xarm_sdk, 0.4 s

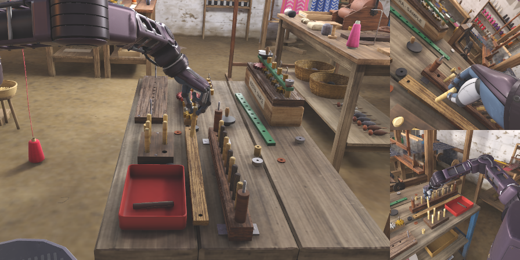R 568 -228 126, -1 0 -100, 94 -33 -1, 4, tips 13 30 104, 20 47 105, 5 46 105, -8 33 51, -18 33 46. Base. Camera 218 -1013 482, 37 82 -43, 92 -39 5
arm.set_servo_cartesian([568.2, -228.2, 126.1, -179.6, 0.3, 70.8])
arm.set_gripper_position(44)
arm.move_thumb(13.0, 29.8, 103.7)
arm.move_index(19.7, 47.1, 105.2)
arm.move_middle(5.3, 46.1, 105.0)
arm.move_ring(-7.9, 33.4, 50.9)
arm.move_little(-17.5, 32.7, 45.9)
base.move(0.0, 0.0, 0.0)

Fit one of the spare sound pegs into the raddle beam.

arm.set_servo_cartesian([644.4, -215.1, 122.2, -180.0, 0.2, 70.8])
arm.set_gripper_position(0)
arm.move_thumb(13.7, 39.3, 100.4)
arm.move_index(18.4, 41.0, 103.0)
arm.move_middle(4.9, 41.9, 102.7)
arm.move_ring(-8.8, 34.4, 47.8)
arm.move_little(-17.5, 33.7, 44.3)
base.move(-0.1, 0.1, 0.0)
